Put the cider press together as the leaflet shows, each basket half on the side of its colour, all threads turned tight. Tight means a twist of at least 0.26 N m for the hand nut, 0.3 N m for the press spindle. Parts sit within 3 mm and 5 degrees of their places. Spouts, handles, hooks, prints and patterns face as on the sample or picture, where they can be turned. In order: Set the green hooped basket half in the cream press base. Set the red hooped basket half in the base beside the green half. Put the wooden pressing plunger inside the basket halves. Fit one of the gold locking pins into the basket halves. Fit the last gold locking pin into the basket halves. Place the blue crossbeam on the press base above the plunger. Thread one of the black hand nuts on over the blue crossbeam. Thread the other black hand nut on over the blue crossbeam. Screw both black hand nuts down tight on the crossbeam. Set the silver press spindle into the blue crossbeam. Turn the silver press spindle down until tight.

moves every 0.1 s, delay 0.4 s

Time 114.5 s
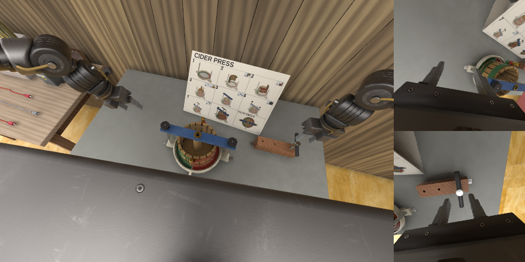C563 R612649314500600500598500481043e647546277 L432636345531594515594472482070e361548305

hold
hold
hold
hold
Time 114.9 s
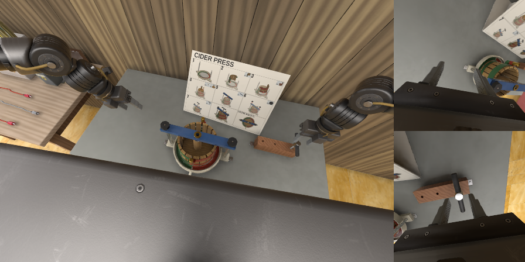C563 R612653315500600500597500475043e647550277 L432635345531594515594472482070e361548305

R499501500
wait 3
R500505500
R500511501500501500500
R499516500
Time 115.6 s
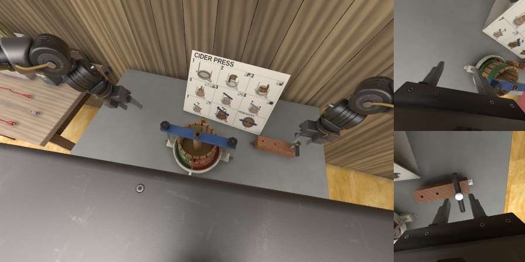C563 R612653315500600500597500476043e647550277 L432635345531594515594472482070e361548305

R499518500
R500516500
R501512500
R500506499
R500502500
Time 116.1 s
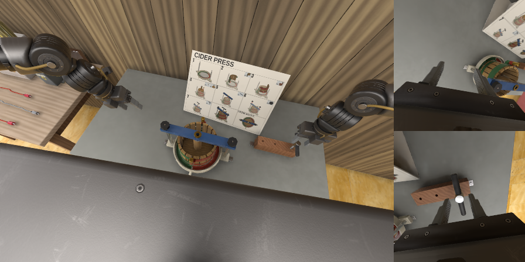C563 R612657315500600500597500475043e646553278 L432635345531594515594472482070e361548305

hold
R500500500500501500460
R500500500500501500460
R500500500500500500460
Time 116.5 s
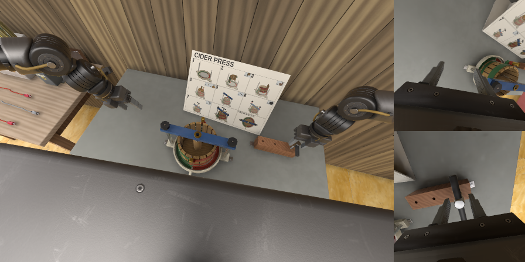C563 R612662315500600500597500475043e645556279 L432635345531594515594472482070e361548305

R500500500500500500460
R500500500500500500472
hold
hold
hold
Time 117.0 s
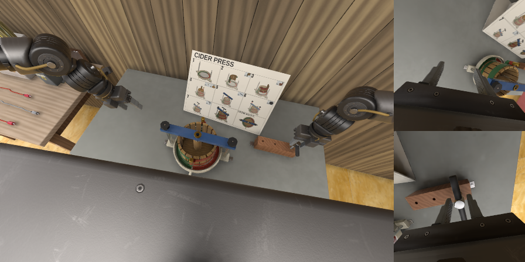C563 R612662315500600500597500474028e645556279 L432635345531594515594472482070e361548305

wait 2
R500495500
R500489500
R500479501
R500472500
R500465500
R498461500
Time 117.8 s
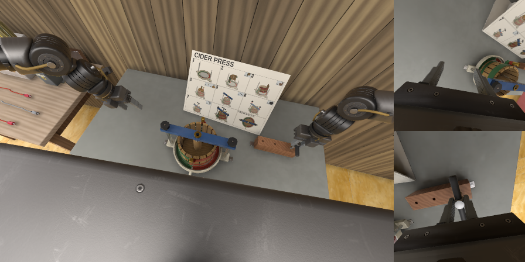C563 R612662315500600500597500474022e646556279 L432635345531594515594472482070e361548305

R492457502e499473500
R483455504
R468462509
R455471513
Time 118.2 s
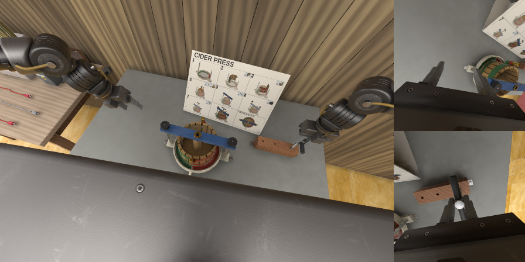C563 R612652315500600500597500474022e647550277 L432635345531594515594472482070e361548305

R448478516
R446482516
R445484515e459479540
R445485513e455475538
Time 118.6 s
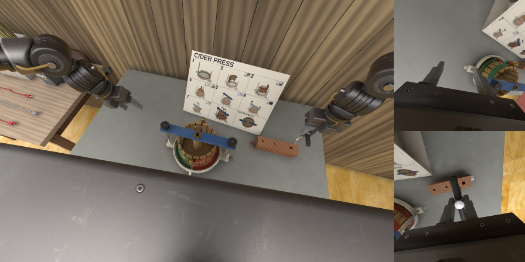C563 R607637316500600501597500474022e645540279 L432635345531594515594472482070e361548305

R444485511e455479534
R443485509e454488531
R443485506e453490528
R444485503e454489524
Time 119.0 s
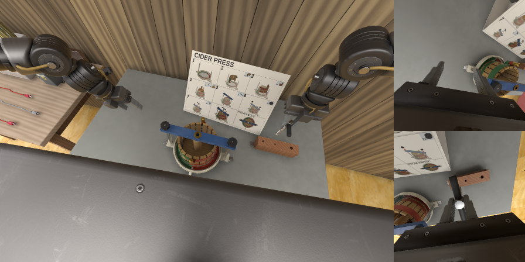C563 R587628322500600500597500474022e632534295 L432635344531594515594472482070e361548305

R444485499e452490521
R444485496e452490518
R443485492e449488515
R444485490e446479509
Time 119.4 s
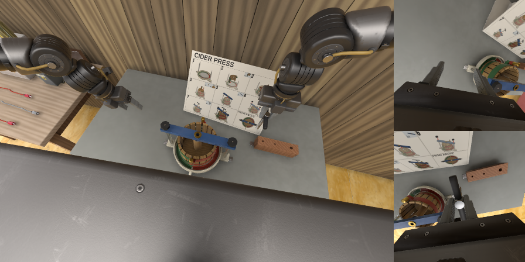C563 R563622326500600500597500474022e613527308 L432635345531594515594472482070e361548305

R445486488e445478505
R445487486
R446491485
R450495487
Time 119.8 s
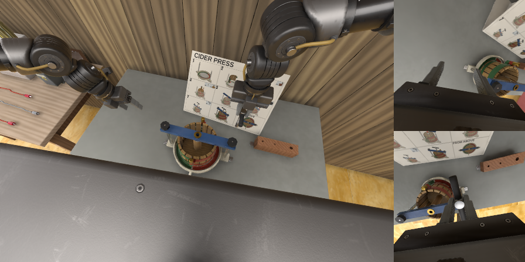C563 R537616325500600500597500474022e592523315 L432636345531594515594472482070e361548305

R457502490
R468508492
R482512495
R494512498
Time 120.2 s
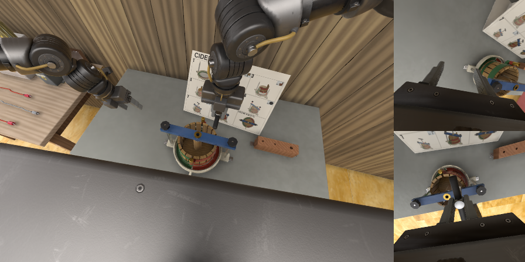C563 R518611320500600500597500474022e571517317 L432635345531594515594472482070e361548305

hold
R502502500
hold
hold
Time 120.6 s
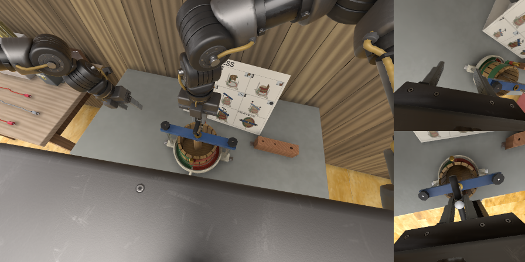C563 R501613316500600500597500474022e557519318 L432635345531594515594472482070e361548305

hold
R500499499
R499500499501500500500
R499501499
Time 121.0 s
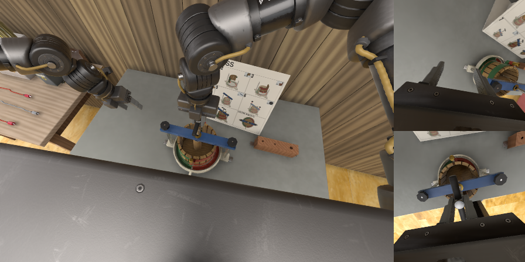C563 R501616316500600500597500474022e557521318 L432635345531594515594472482070e361548305

R499503499501500500500
R500505499
R500506500
R501505500
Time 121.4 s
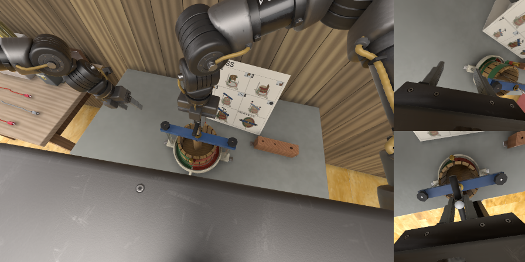C563 R501616316500600500597500474022e557521318 L432635345531594515594472482070e361548305

R500505500
R500505499
R500499500
hold
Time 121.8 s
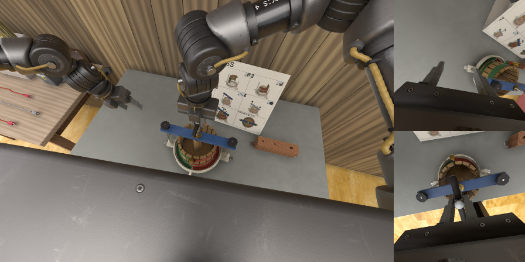C563 R501618316500600501597500474022e556523319 L432635345531594515594472482070e361548305

hold
hold
hold
hold
R500499499500503500500
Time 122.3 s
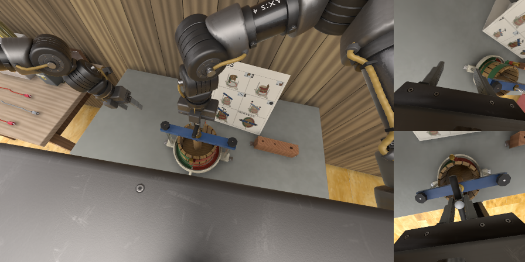C563 R501619316500600501597500474022e556524319 L432635345531594515594472482070e361548305

R500499499501522500500
R500499500501540501500
R500499500500536501500
hold
R500499500501488501500
R500499500501467500500
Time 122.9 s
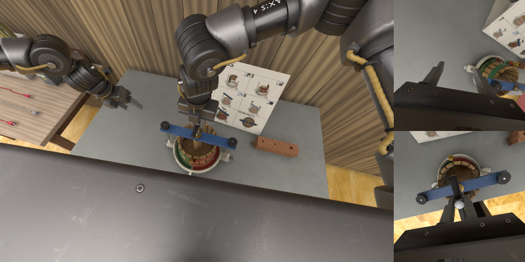C563 R501619315500600501593500464022e556524319 L432635345531594515594472482070e361548305

R500499500500455500500e498490497
R500499499500452500500
R500499499500452500500
R500499500500453500500
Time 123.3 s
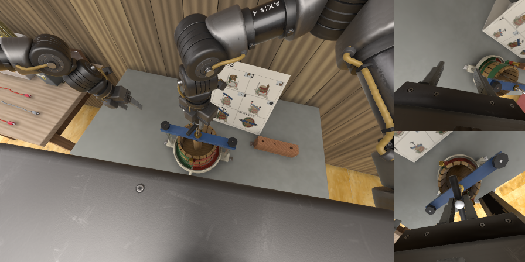C563 R501619316501600501581500442022e556526320 L432635345531594515594472482070e361548305

R500499500500453499500
R500499500500456499500e494490496
R500499499500471499500
R500500499500492500500
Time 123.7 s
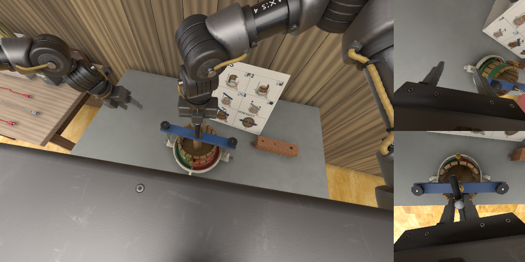C563 R501619316500600501600500503022e556522319 L432635345531594515594472482070e361548305

R501500500500521500500
R501500500500545501500
R501500500500557501500
R500500500500558501500
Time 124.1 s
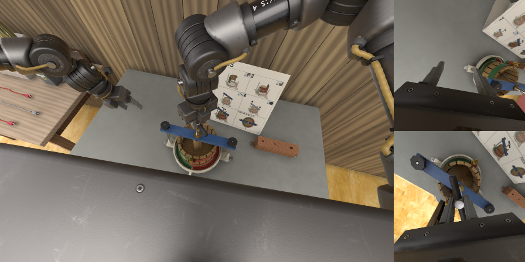C563 R500619316500600501583499556022e554519318 L432635345531594515594472482070e361548305

R500500499500559501500e501508502
R500500499500560501500
R500500500501559501500e502506502
R500500500501554501513e500498500
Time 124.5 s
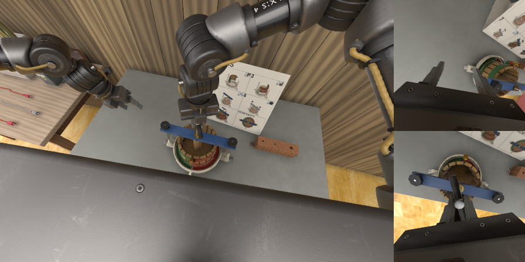C563 R501619315500600501600500510022e555522319 L432635345531594515594472482070e361548305

R500500500501537501500
R500500500501516501500
R500500500501503501500
hold
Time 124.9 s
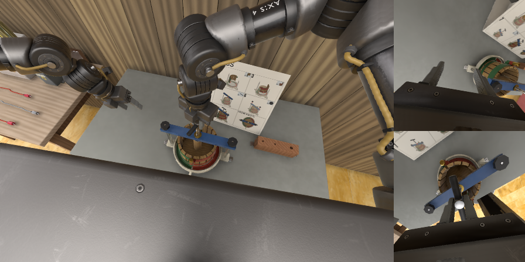C563 R501619315501600501581500441022e556526320 L432635345531594515594472482070e361548305

hold
hold
hold
R500495500
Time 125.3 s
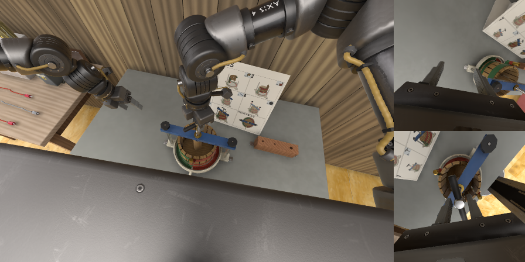C563 R501619316500600501549501413035e556525320 L432636345531594515594472482070e361548305

R500490500
R500482502
R500477506500500500465e502481494
R500482519
R500494530499500500500
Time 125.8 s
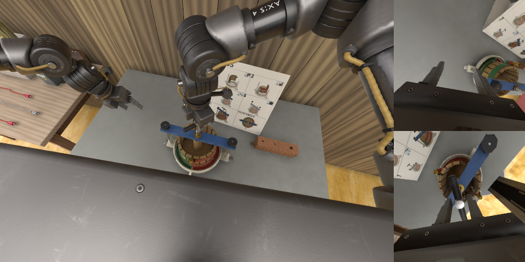C563 R501619316500600501549501413035e556525319 L432636345531594515594472482070e361548305

R500510527
R500520516
R500520506
R500514501
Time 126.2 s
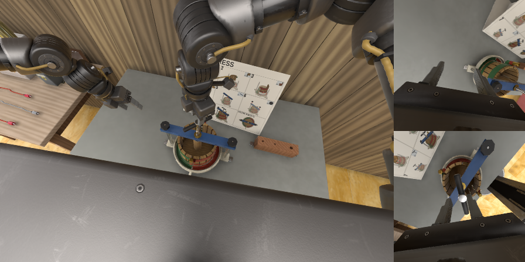C563 R500612318500600501549501413035e557519318 L432635345531594515594472482070e361548305

R504507498
R510502497
R517500494
R521501490
